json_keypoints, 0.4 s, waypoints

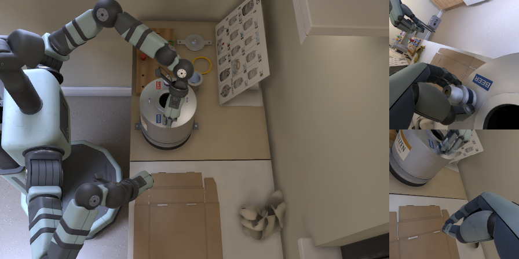R 360 -265 1047, 0 0 -100, 83 56 0, 0, tips 13 37 104, 14 46 105, 5 37 57, -8 35 50. L 480 -19 1008, 0 1 -100, 39 92 0, 32, tips 16 -18 104, 20 -63 106, 3 -62 105, -8 -36 47. Base. Camera 372 -599 2264, 14 38 -91, 99 -14 9
{"right": {"points": [359.9, -264.6, 1167.5, 351.9, -270.4, 1047.5, 368.4, -259.1, 1047.5], "thumb": [12.7, 36.8, 103.9], "index": [13.6, 46.3, 104.7], "middle": [5.4, 37.2, 57.0], "ring": [-8.3, 35.2, 50.1]}, "left": {"points": [480.7, -19.6, 1128.0, 490.3, 5.1, 1008.1, 470.2, -43.0, 1008.0], "thumb": [16.0, -17.6, 104.4], "index": [20.5, -62.9, 105.6], "middle": [3.3, -61.7, 105.5], "ring": [-8.2, -35.6, 47.3]}, "base": [0.0, 0.0, 0.000]}

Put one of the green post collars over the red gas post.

{"right": {"points": [359.7, -264.8, 1167.5, 351.6, -270.6, 1047.5, 368.5, -259.0, 1047.5], "thumb": [12.6, 39.2, 103.0], "index": [13.8, 43.7, 103.8], "middle": [5.4, 37.2, 57.1], "ring": [-8.2, 35.3, 49.6]}, "left": {"points": [481.6, -20.1, 1178.2, 493.5, 10.8, 1058.4, 468.5, -49.5, 1058.1], "thumb": [12.5, -10.0, 104.5], "index": [19.5, -67.9, 105.7], "middle": [5.5, -68.1, 105.5], "ring": [-8.2, -33.7, 55.6]}, "base": [-0.1, -0.2, 0.000]}
